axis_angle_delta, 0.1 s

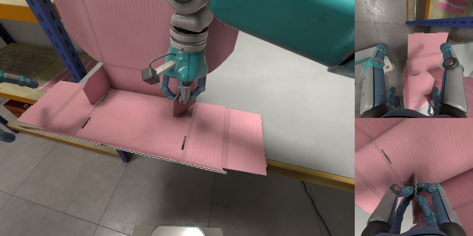R 420 -2 833, 0 5 -100, 100 9 1, 0, tips 0 -4 119, 10 0 119, 0 9 119, -8 0 118. L 353 341 870, 38 -19 -91, 80 56 21, 126, tips 0 73 123, 72 0 123, 0 -73 123, -72 0 123. Base. Head 1 51. Camera 149 2 1094, 63 2 -77, 2 -100 0

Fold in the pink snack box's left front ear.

right position: 0.0 -0.2 -1.5; rotation: -0.09 0.99 -0.13 2.1; thumb: 0.0 2.4 -2.1; index: -3.3 0.0 -3.1; middle: 0.0 -3.3 -3.1; ring: 3.1 0.0 -3.0
left position: 3.1 -0.6 -1.7; rotation: 0.36 -0.17 -0.92 0.2; gripper: 12.6; thumb: 0.0 0.0 0.0; index: 0.0 0.0 0.0; middle: 0.0 0.0 0.0; ring: 0.0 0.0 0.0
